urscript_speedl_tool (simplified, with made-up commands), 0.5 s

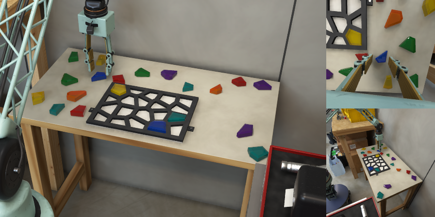R -236 1028 1646, 0 100 -1, -94 1 35, 65. Camera 1935, 1 60 80, 100 -2 0

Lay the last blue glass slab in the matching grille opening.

speedl(in_tool([0.000, 0.001, 0.027, 0.00, 0.00, -0.02]), a=5)
rq_move(168)
